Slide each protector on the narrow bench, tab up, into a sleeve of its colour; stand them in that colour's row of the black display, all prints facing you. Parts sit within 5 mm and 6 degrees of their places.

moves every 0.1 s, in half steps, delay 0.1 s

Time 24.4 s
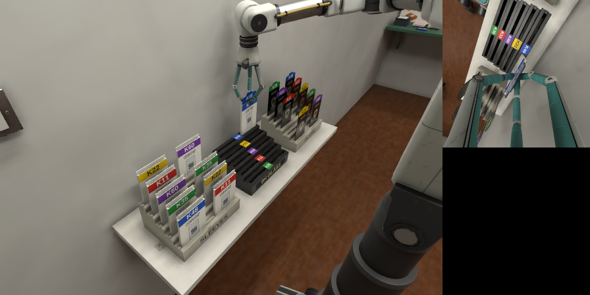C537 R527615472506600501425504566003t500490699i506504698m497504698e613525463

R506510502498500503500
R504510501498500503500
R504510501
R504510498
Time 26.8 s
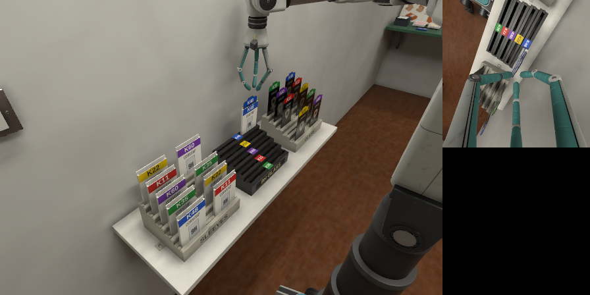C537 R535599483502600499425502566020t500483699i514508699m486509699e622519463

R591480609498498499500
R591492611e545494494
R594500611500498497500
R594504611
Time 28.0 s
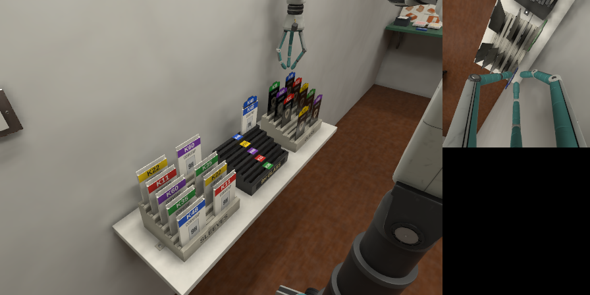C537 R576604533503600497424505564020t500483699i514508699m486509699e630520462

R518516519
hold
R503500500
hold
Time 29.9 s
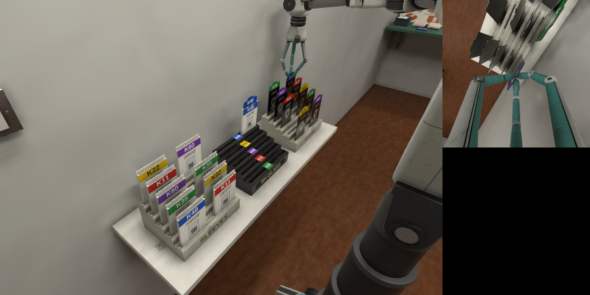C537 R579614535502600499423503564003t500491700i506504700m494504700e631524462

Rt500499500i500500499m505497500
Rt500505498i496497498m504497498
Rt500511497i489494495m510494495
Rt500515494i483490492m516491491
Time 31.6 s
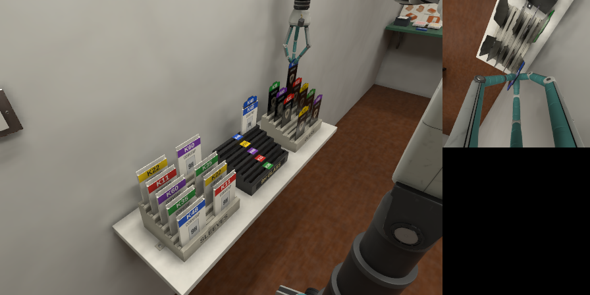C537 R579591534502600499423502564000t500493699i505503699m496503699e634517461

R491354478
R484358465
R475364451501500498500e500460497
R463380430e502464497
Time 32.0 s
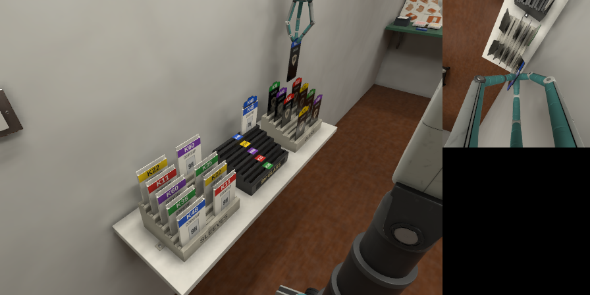C537 R576569529502600500423502564000t500493699i505503699m496503699e635511461

R453398409e508472496
R442426391501500498500e511484496
R435450381e511490496
R431476373501500498500e507494498
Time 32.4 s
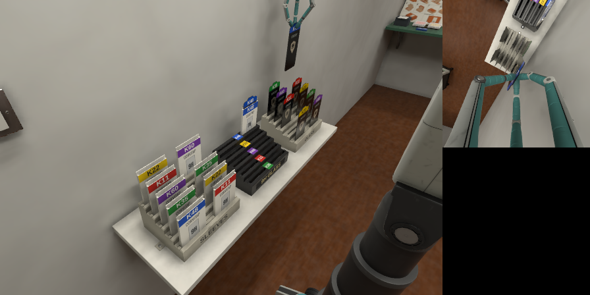C537 R566557513503600501424501564000t500493699i505503699m496503699e638507460

R427494370e500498500
R429508369501500498500e497500500
R429514369
R429516369
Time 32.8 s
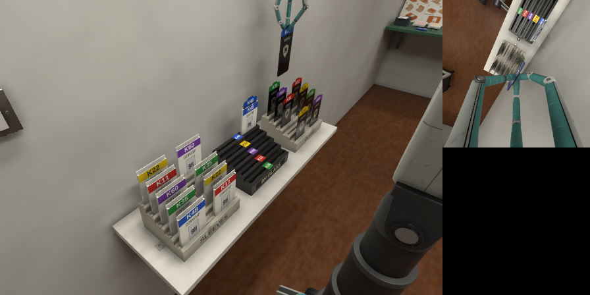C537 R556558495504600502424501564000t500493699i505503699m496503699e637506460

R429516369501500498500
R427518367
R427518367
R429518369501500498500e447490507
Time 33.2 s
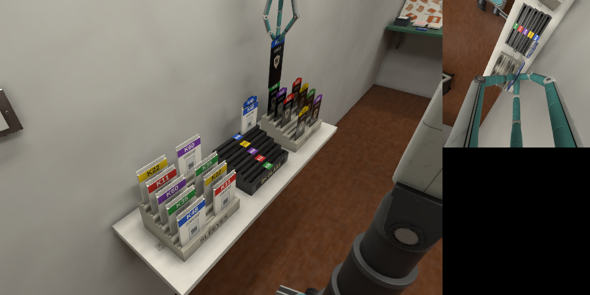C537 R543562472505600504424501564000t500493699i505503699m496503699e631506461

R429518369
R429516369
R429518369501500498500
R427518370
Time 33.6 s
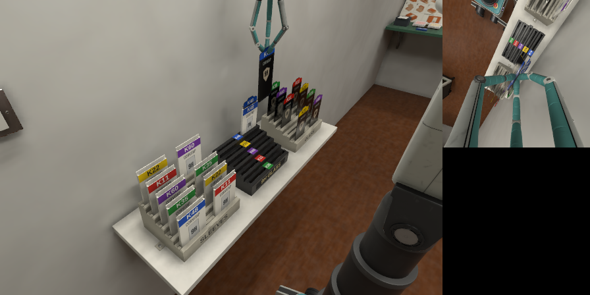C537 R532565452506600505424501564000t500493699i505503699m496503699e619504462

R427518370503500500500e408490499
R429518369e406490495
R429516369e398490489
R429518369500500500500e390496483
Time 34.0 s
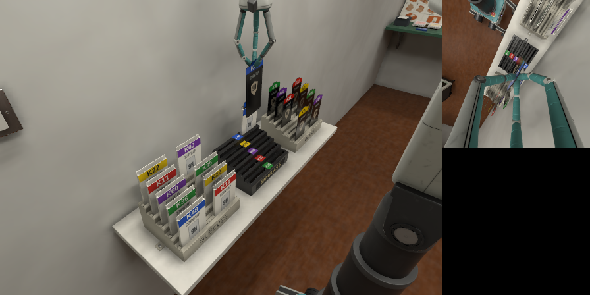C537 R520568431506600506424501565000t500493699i505503699m496503699e602502461

R427518370501500498500e385494476
R427518370
R429518369
R429518369502500501500
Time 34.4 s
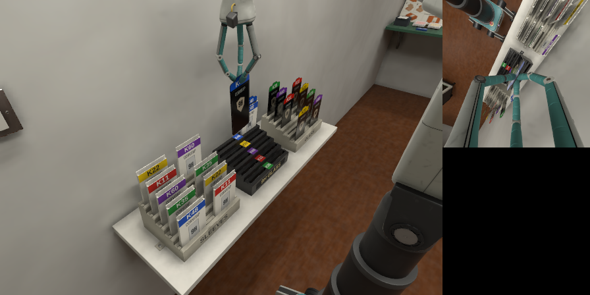C537 R509572411507599507424501565000t500493699i505503699m496503699e582501457

R430518370
R429518369
R429518369500500500500e388500433
R429520369
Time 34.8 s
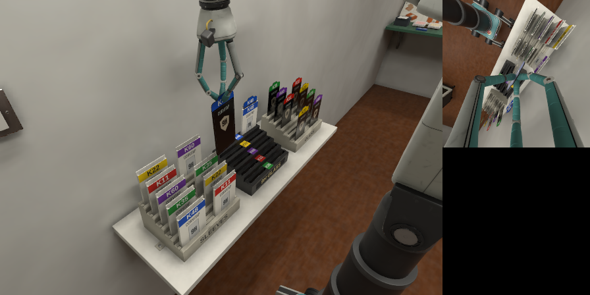C537 R497575391507599508424501565000t500493699i505503699m496503699e563501447

R430522370
R431526373
R432530374
R438536386
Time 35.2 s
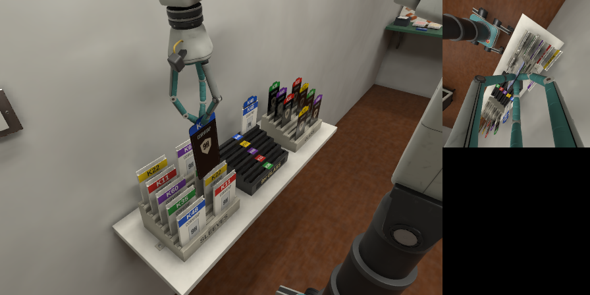C537 R486579371508599508424501565000t500493699i505503699m496503699e545503433

R446540402
R463542430
R478538456
R491526478
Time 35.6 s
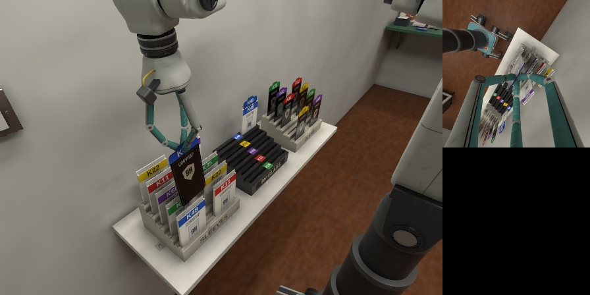C537 R480585360508599508424501565000t500493699i505503699m496503699e536507423

R497514490
hold
hold
hold
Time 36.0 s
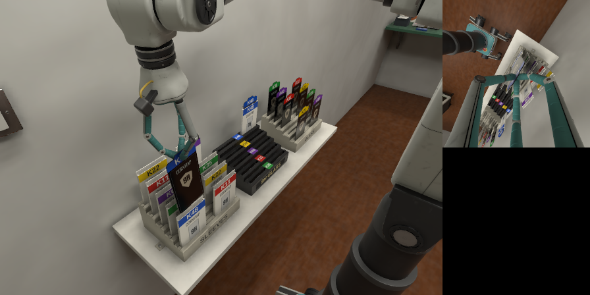C537 R480587359507599508424501565000t500493699i505503699m496503699e536508422

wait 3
R501500498
hold
hold
R501500498
R502504497
R505508496
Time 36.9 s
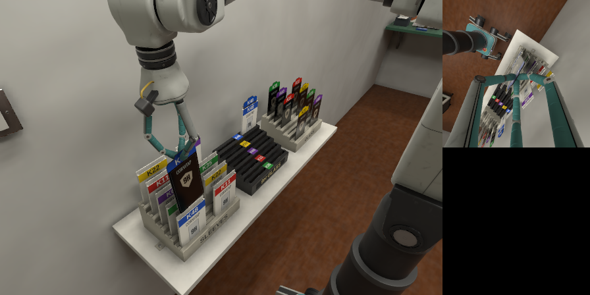C537 R480588360507599508424501565000t500493699i505503699m496503699e536509422

R505510496500500503500
R501510498
R498510499
R494508501500500500500e500500500
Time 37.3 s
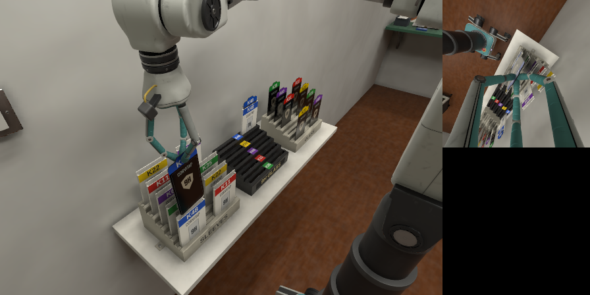C537 R480590360506600508424500564000t500493699i505503699m496503699e536510423

R493508502
R493508502
R496510499
R497510498
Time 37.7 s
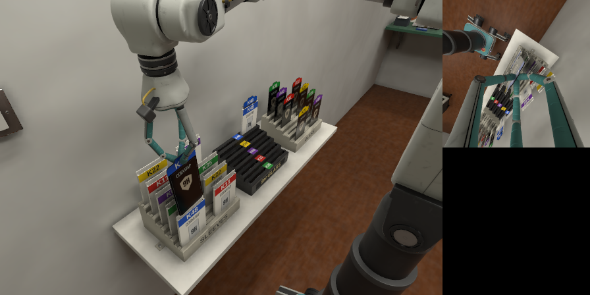C537 R479591360506600507424500564000t500493699i505503699m496503699e536510423

R496510495
R496508492
R494508491
R497510490
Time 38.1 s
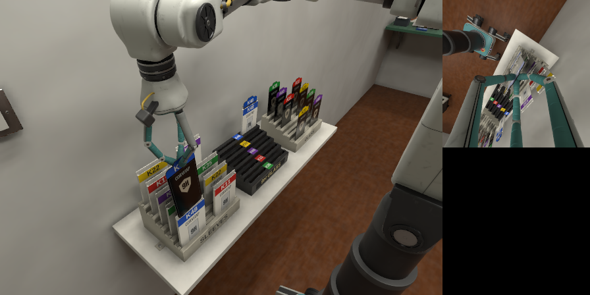C537 R478593360506600507423500564000t500493699i505503699m496503699e535511422

R498512493
R501510496
hold
hold
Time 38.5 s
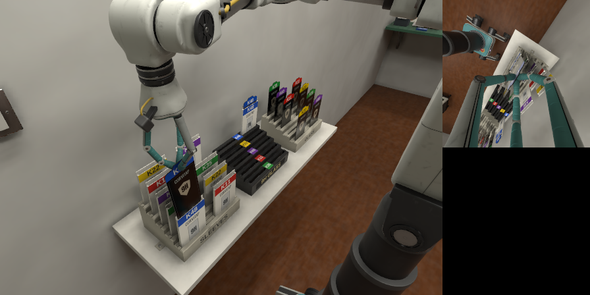C537 R478595359506600507424500564000t500493699i505503699m496503699e535512422

hold
hold
R508512503495500504500
R516528512491500508500
R523548520487500510500
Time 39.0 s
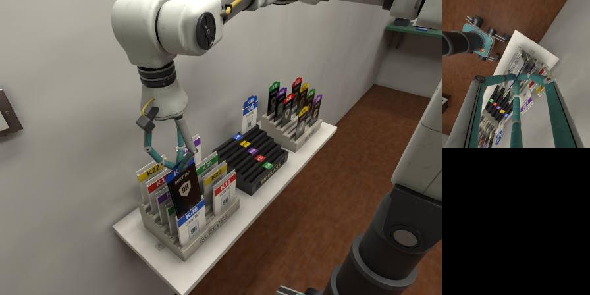C537 R479597360505600505424500564000t500493699i505503699m496503699e537513424

R526566522487500510500
R519590514490500507500
R511610506e516566515
R503620500e504566498
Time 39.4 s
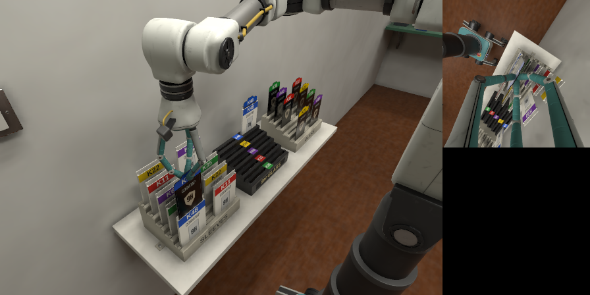C537 R482612363500600499424501565000t500493699i505503699m496503699e542522431

R501616496
R501594496
R502568497t500509497i488492495m512493495
R501540498t500503499i496497498m504498498
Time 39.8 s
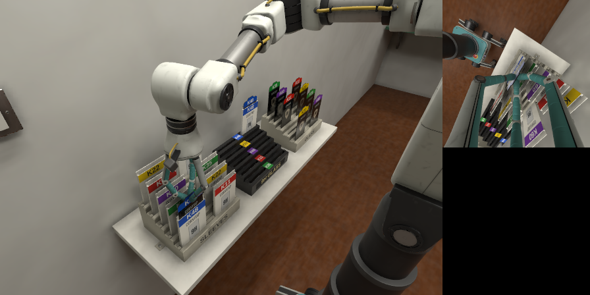C537 R482626363500600499424501564000t500493699i505503699m496503699e542531429

R501522498t500499500i501500500m499500500
Rt500499500i501501500m499500500
Rt500499500i501501500m499501500
Rt500498500i502501500m498501500
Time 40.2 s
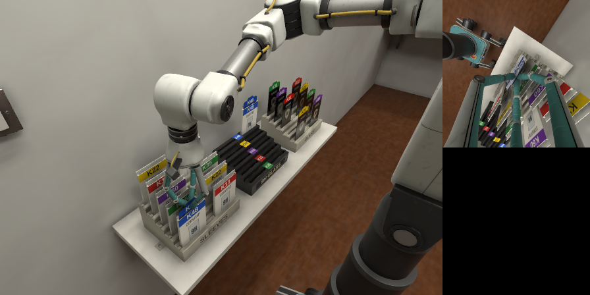C537 R482629363500600499424501564003t500491699i506505699m495504699e542533429

Rt500494500i505503500m493503500
Rt500492500i507504500m492504500
Rt500495500i506503500
Rm497502500
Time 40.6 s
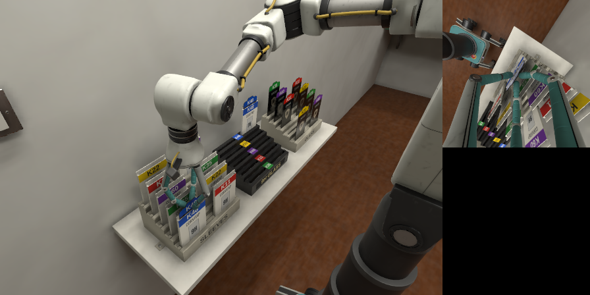C537 R482629363500600499424501564020t500483699i514508699m486508699e542533429

R500498497502500501500
R497502498503500500500m499500500
R497514498
R497528498
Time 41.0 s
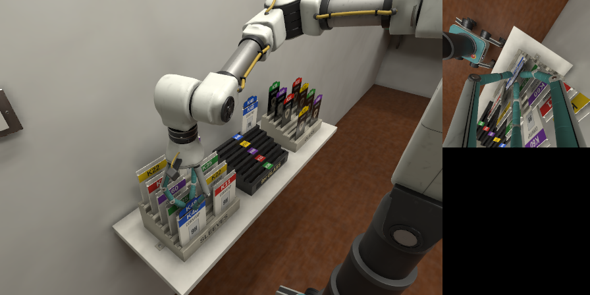C537 R481629363500600500424500564021t500483699i514509699m485509699e542533428

R500536497
R502534497t500502500i498498500m502499500
R502524497t500504500i497498500m504498500
Ri497498500m504498500
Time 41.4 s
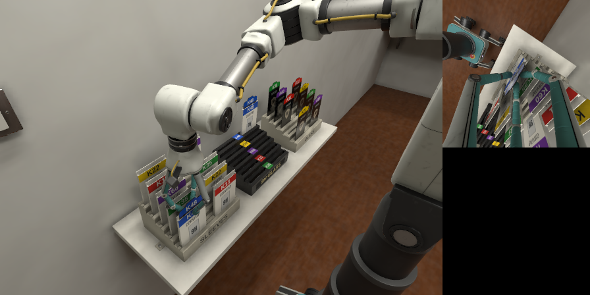C537 R482635363500600500424500564015t500486699i512507699m488507699e542537427

Rt500504500i497498500m504498500
Rt500504500i497498500m504498500
Rt500504500i497498500m504497500
Rt500499500i501500500m504497500
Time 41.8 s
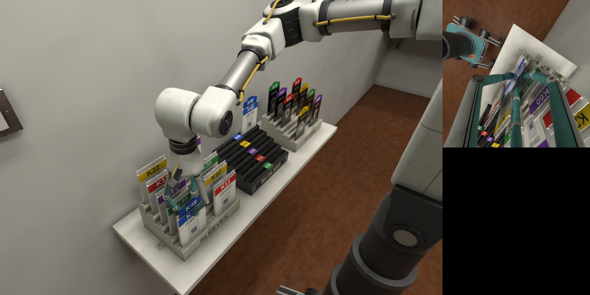C537 R482636363500600500424500564009t500489700i509506699m492506700e542537427

Rt500498500m504497500
Rm505496500
Rt500502500i499499500m502498499
Rt500508498i492495497m507495496
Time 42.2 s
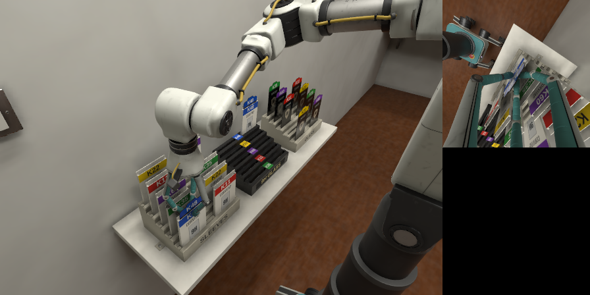C537 R482636363500600500424500564009t500486700i511506699m495504700e542537427

R501492496t500513495i485492494m513492493
R501478496t500514494i485491493m515489492
R500462497i488492495
R501450498t500513496i486491494m514488493e500464510
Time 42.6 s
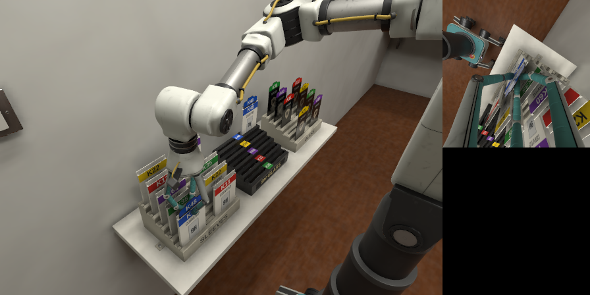C537 R482633363500600500424500565003t500489698i506504698m497504699e542536428

R500440497e498460509
R500430497
R500412497
R501390498
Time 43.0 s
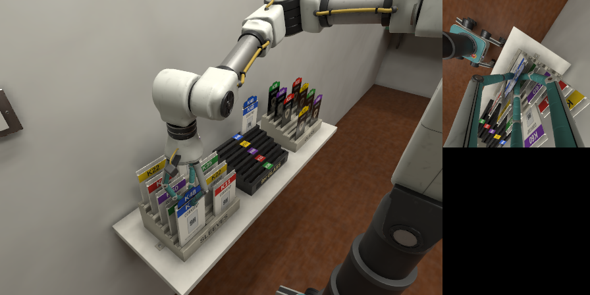C537 R481623363500600500424500565002t500489699i506504698m497504699e541529429

R502370504
R503360510501498498500
R506358522502500497500
R511360538e525412524
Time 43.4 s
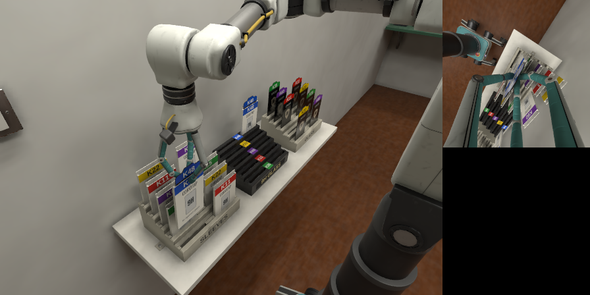C537 R482602365500600500423500564002t500489699i506504698m497504699e543518432

R517372560501500496500
R523388582501500496500
R530412603
R533440620504500495500
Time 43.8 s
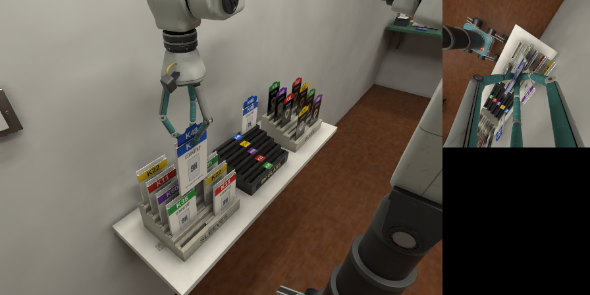C537 R485583377501600501423501564002t500489699i506504698m497504699e551507439

R535466629504500495500
R537488633
R538500636504500495500e583504555
R539510637e584506551
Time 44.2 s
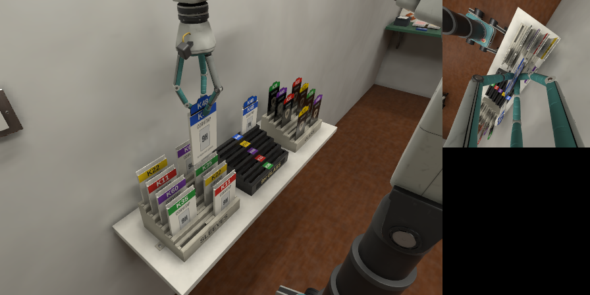C537 R492580401504600502423501564002t500489699i506504698m497504699e564506449

R539514637504500495500e583506545
R539520637
R539528634502500497500
R537536633
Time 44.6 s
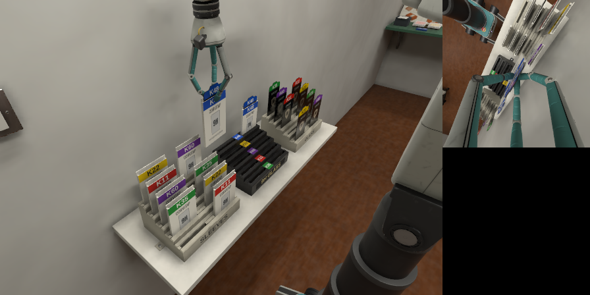C537 R498584424505600503423502564002t500489699i506504698m497504699e577507455

R537554623
R535572614
R529588592e542544517
R519594567503500500500e530540510
